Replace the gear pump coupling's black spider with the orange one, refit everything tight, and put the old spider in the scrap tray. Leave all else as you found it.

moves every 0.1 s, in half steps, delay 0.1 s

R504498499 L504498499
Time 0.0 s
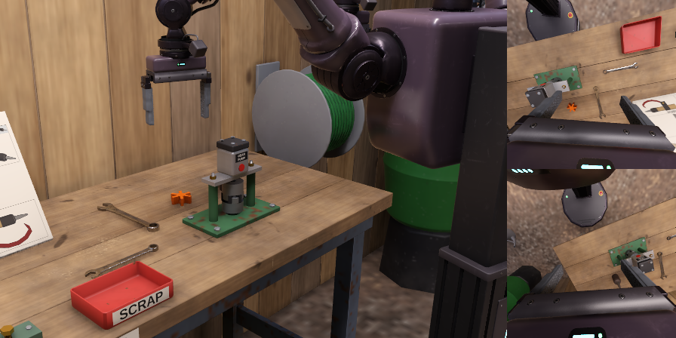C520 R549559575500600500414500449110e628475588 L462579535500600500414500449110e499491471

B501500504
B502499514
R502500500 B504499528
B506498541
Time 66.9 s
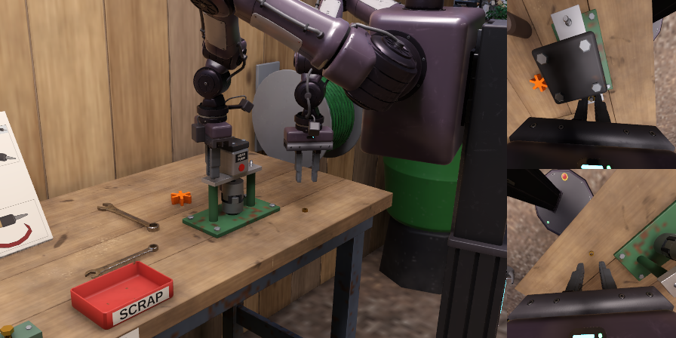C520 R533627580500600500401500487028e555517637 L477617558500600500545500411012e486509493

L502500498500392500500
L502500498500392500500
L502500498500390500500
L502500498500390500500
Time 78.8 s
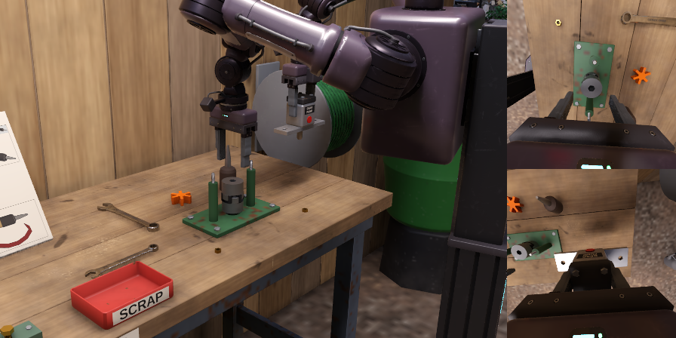C520 R531594613500600500568500573056e593507650 L488613570500600500426500568068e483518500

hold
hold
L501512496
L501528496
L500542498
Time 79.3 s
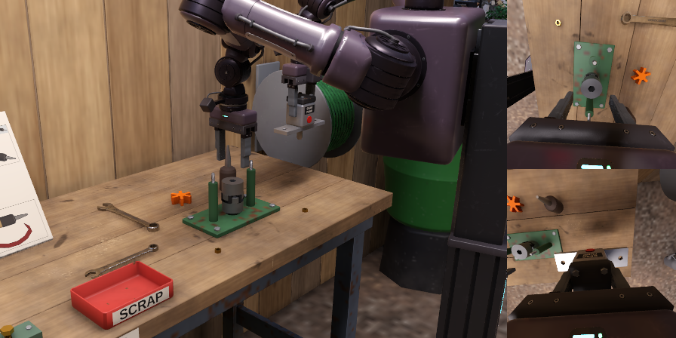C520 R531594613500600500568500573056e593507650 L488614570500600500426500567068e483518500

L500550498
L501548496500502500500
L503540496
L502528498
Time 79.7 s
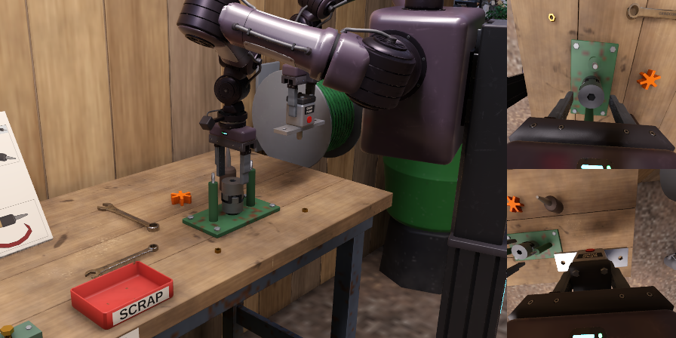C520 R531594613500600500568500573056e593507650 L488625570500600500427500568068e482524502

L503518496
L501508496
L501502496
hold
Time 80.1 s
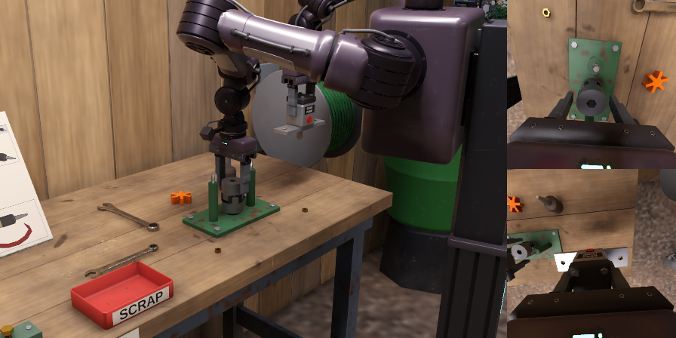C520 R531594613500600500568500573056e593507650 L488629570500600500427500568068e481527503

hold
L503498496500500500460
L501498496500500500460
L500498498500500500460
hold
L503498496
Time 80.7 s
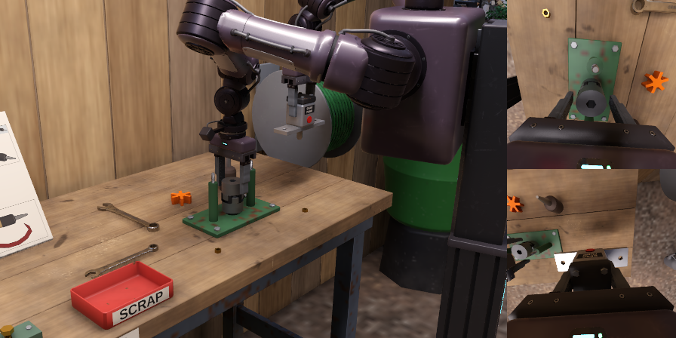C520 R531594613500600500568500573056e593507650 L488630570500600500427500568065e481527503

L503498496500500502460
L503498496500500502490
L503498496502500500490
L501498496502500500490
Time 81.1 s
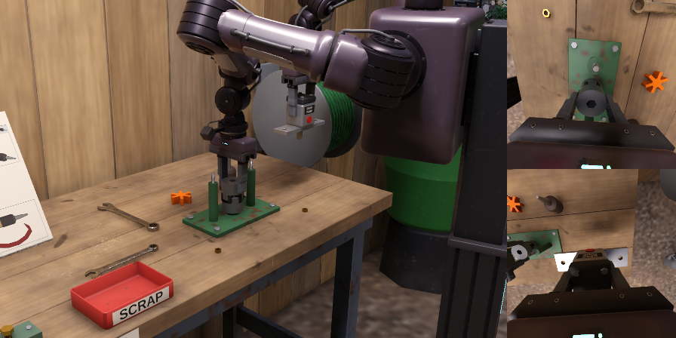C520 R531594613500600500568500573056e593507650 L488630570500600500427500568051e481527504

L501498496500500500500
hold
hold
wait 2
L503480496
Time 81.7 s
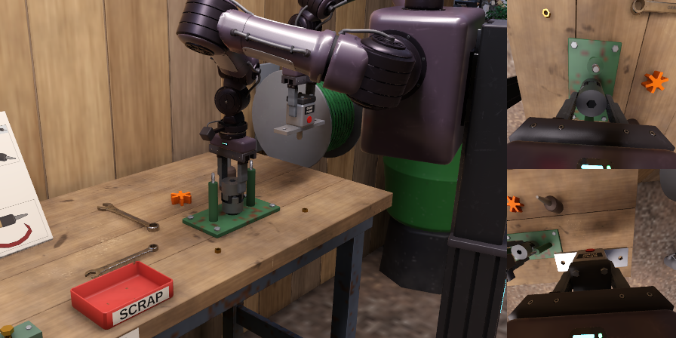C520 R531594613500600500568500573056e593507650 L488630570500600500427500568051e481527503

L503462496
L510456491e506472491
L521462481
L538476464
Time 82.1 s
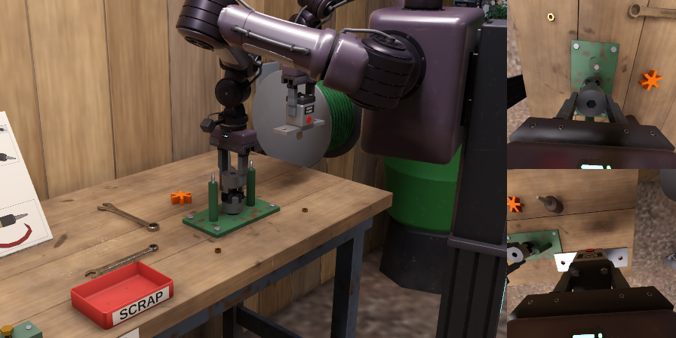C520 R531594613500600500568500573056e593507650 L489624569500600500427500568051e482523502

L553490450
L565500438
L569506434e495504469
L558528445e494514485
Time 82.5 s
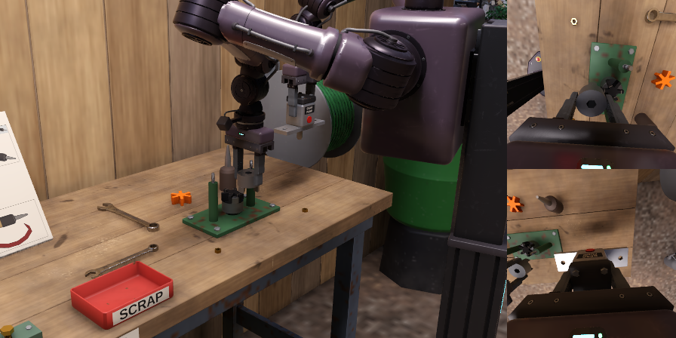C520 R531594613500600500568500573056e593507650 L500621559500600500427500568051e481522494

L543548460e492528501
R500494498 L524560478e492538511
L510564491e493540517
L503554496e495534515
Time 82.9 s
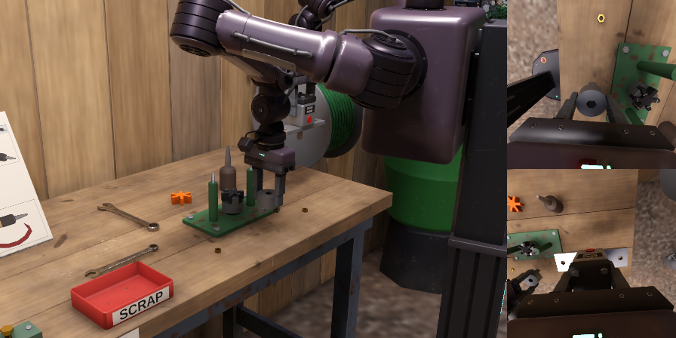C520 R531594613500600500568500573056e593507650 L509631551500600500427500568051e479527493

L503536496e498524512
L503522496e497516504
L503512496e499510504
L501504496e500504502
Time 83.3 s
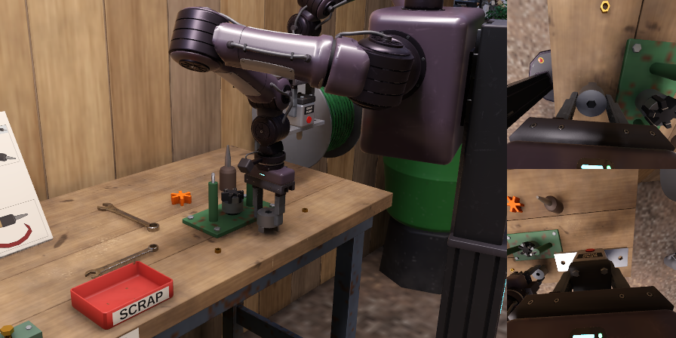C520 R531594613500600500568500573056e593507650 L509641551500600500427500568051e478533496

hold
hold
L500498498
L500500498500500500519
hold
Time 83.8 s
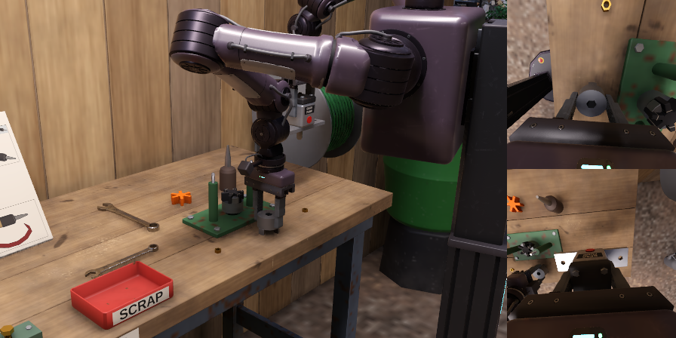C520 R531594613500600500568500573056e593506650 L510642550500600500427501568051e478534496

hold
hold
hold
hold
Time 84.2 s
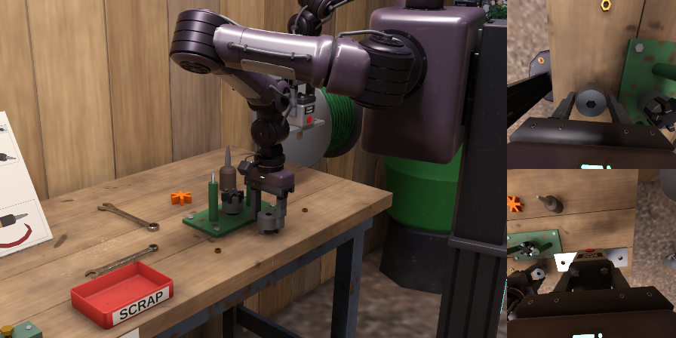C520 R531594613500600500568500573056e593506650 L509642550500600500427500568068e478534496

hold
hold
L503480496
L500458498
L498436500
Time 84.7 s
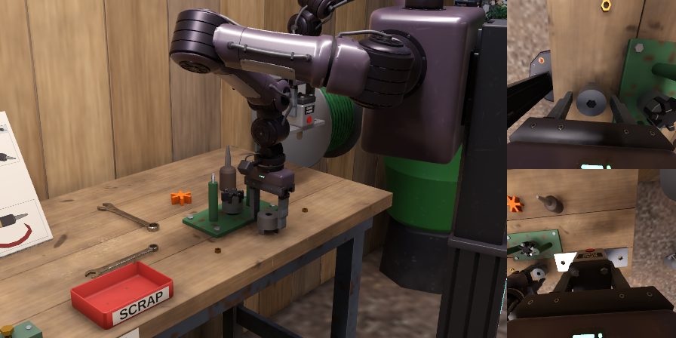C520 R531594613500600500568500573056e593506650 L509641550500600500427500568070e478533496

L495426505
L476436520e509460493
L457454538e509468508
L443476552
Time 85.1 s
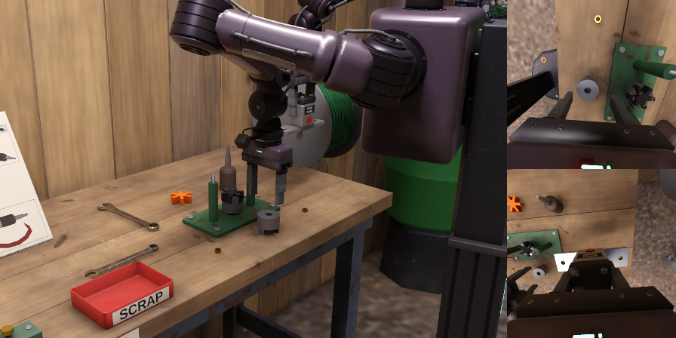C520 R531594613500600500568500573056e593507650 L507627553500600500427500568070e480525493

L438494557
L443500552
L455500541
L470500525502500502500
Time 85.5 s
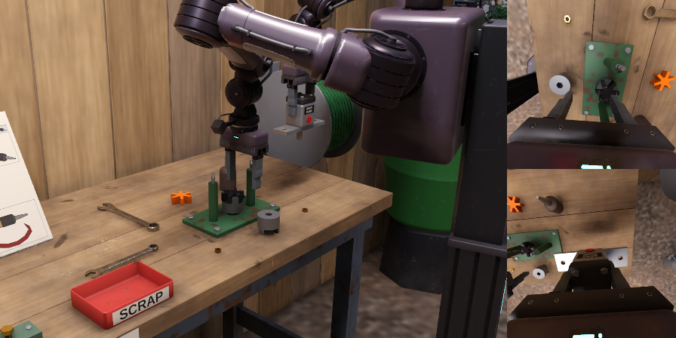C520 R531594613500600500568500573056e593507650 L493624565501600499427501568070e481523499

L479498515
L491498507
hold
hold
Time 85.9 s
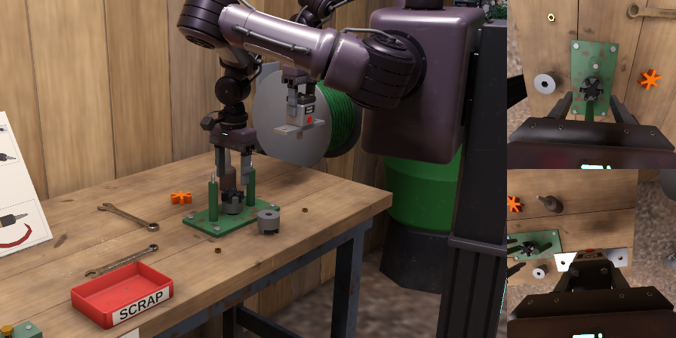C520 R531594613500600500568500573056e593507650 L488624570500600500427500568070e482524502

hold
L501498496
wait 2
L501514496
L500528498
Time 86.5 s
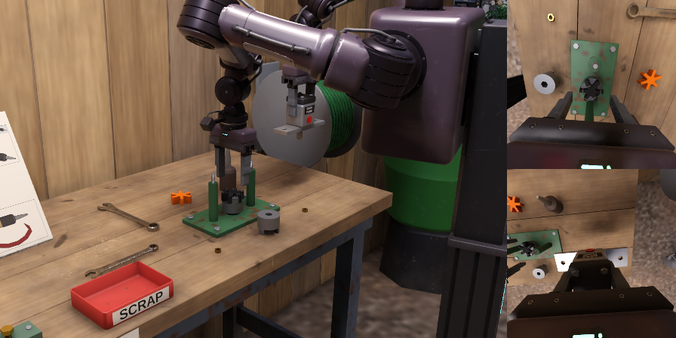C520 R531594613500600500568500573056e593507650 L488624570500600500427500568070e482524502

L502536498e499520516
L503536496e500518514
L501530496e498518510
L502520498e497514504
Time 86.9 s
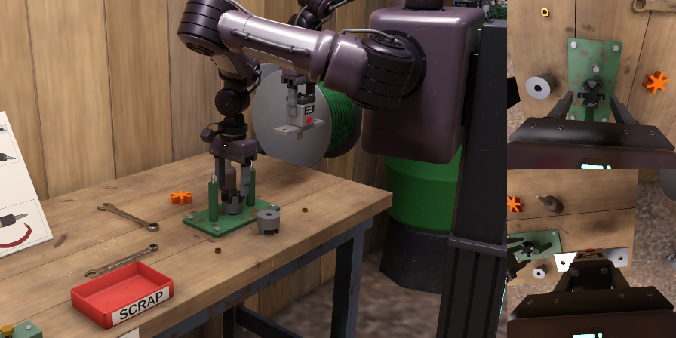C520 R531594613500600500568500573056e593507650 L488632570500600499427500568070e481528504

L503510496e499508504
Le501502504
hold
hold
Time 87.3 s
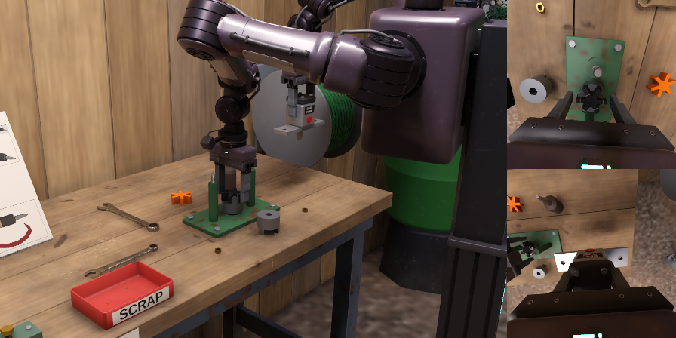C520 R531594613500600500568500573056e593507650 L488635570500600500427500568070e481529505

L500498498500498500479
hold
L501498496
hold
hold
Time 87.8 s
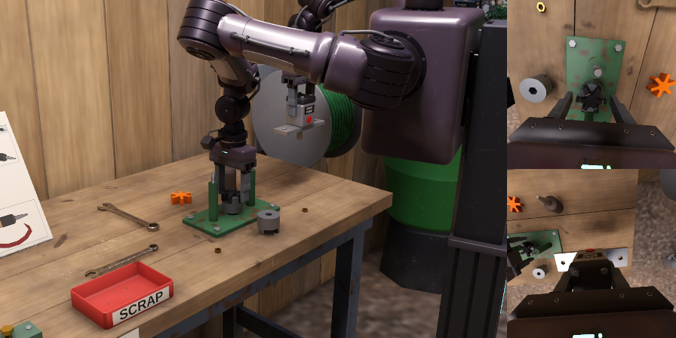C520 R531594613500600500568500573056e593507650 L488635570500600500426500567070e481529505

hold
hold
hold
hold
hold
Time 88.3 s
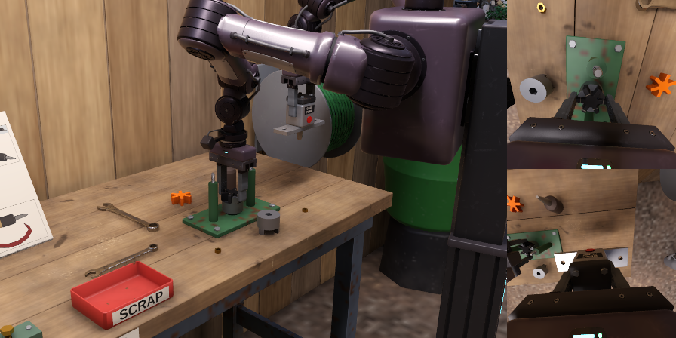C520 R531594613500600500568500573056e593507650 L488635570500600500426500567054e481529505

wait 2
L503480496
L503462496
L508462487
L519470473
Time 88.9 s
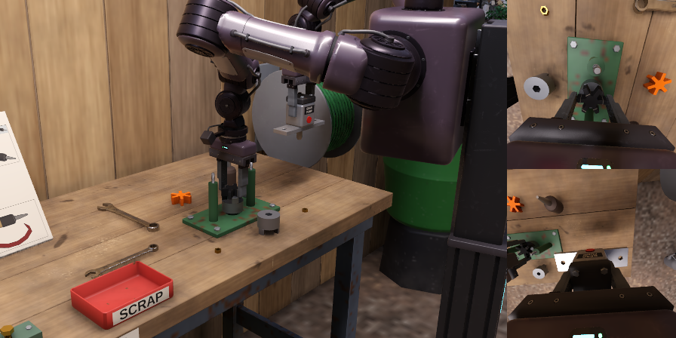C520 R531594613500600500568500573056e593507650 L488631570500600500426500567054e481527504

L528482452
L535494435
L523500419e491494432
L508500404e495494418
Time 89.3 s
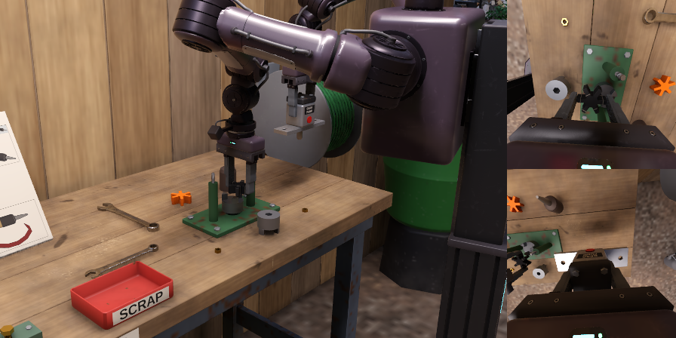C520 R531594613500600500568500573056e593507650 L494627561500600500426500567054e480525495

L484502398e500498403
L465502401e507500398
L459502402e514502399
L457502402e522504402
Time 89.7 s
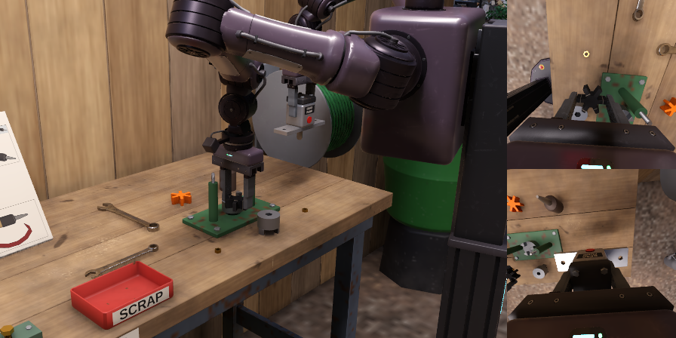C520 R531594613500600500568500573056e593507650 L491627539500600500426500567054e480524474

L459502402
L461504404500500500500e534528404
L464518413e532542418
L469536428e526546439
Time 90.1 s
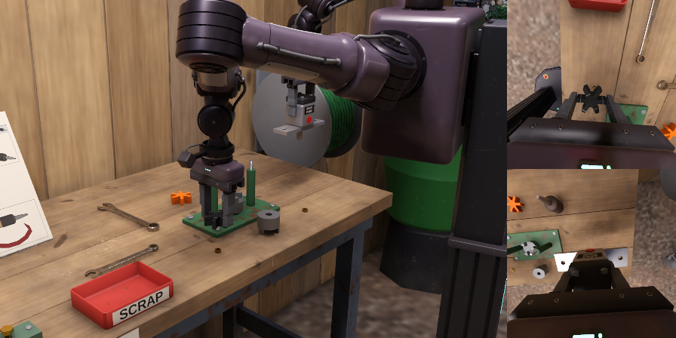C520 R531594613500600500568500573056e593507650 L481628518500600500426500567054e487527451

L479552454e511548471
L492558476e499544492
L497550491e493528505
L500540498e493518507
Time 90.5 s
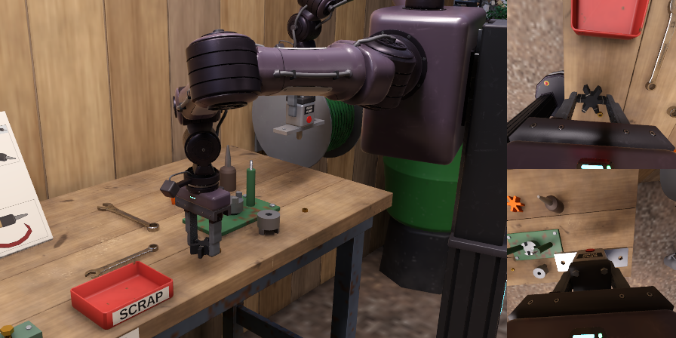C520 R531594612500600500568500573056e593506650 L476639507501600500426500567054e491538442

L504524501e492512511
L504514499e495512507
L502506500e498510502
Le497504504
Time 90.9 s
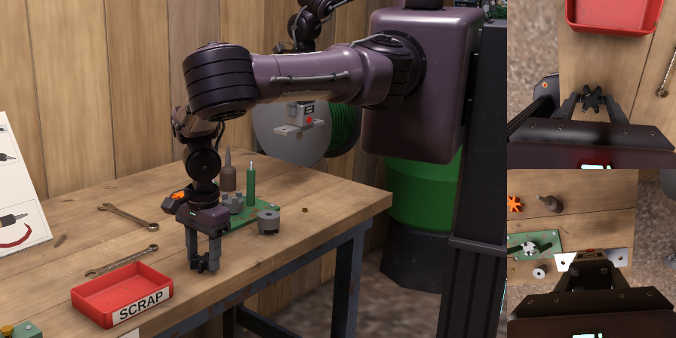C520 R531594612500600500568500573056e593507650 L476646506500600500426500567054e490541443

hold
hold
L502500498500500500514
hold
hold
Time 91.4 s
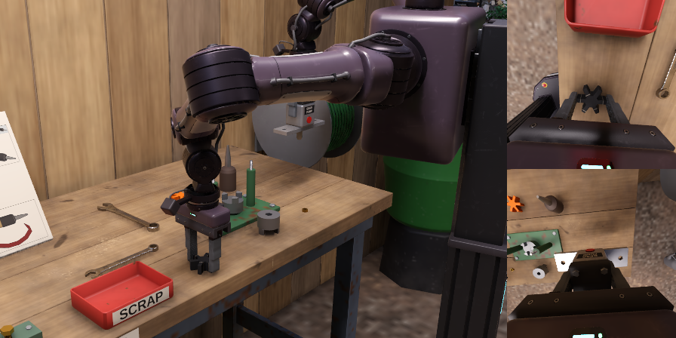C520 R531594612500600500568500573056e593506650 L476646506500600500426500567054e490542443

hold
hold
hold
hold
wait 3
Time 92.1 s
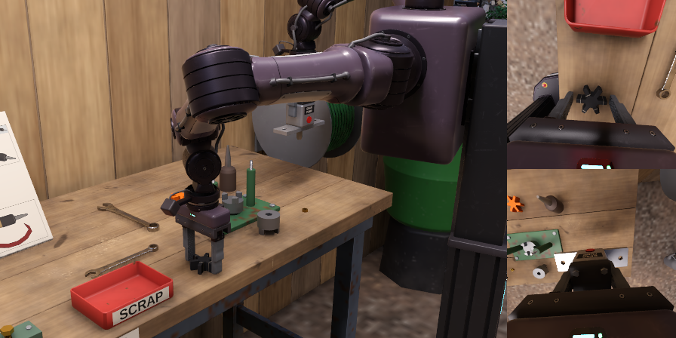C520 R531594612500600500568500573056e593506650 L476646506500600500426500567068e490542443

L502498502
hold
hold
hold
L504478499
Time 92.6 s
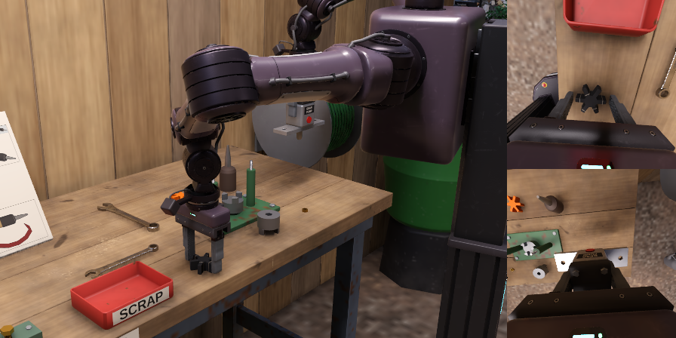C520 R531594612500600500568500573056e593506650 L476646507500600500426500567068e489542443

L504456499
L502434498
L502416500
L502400502e509468493
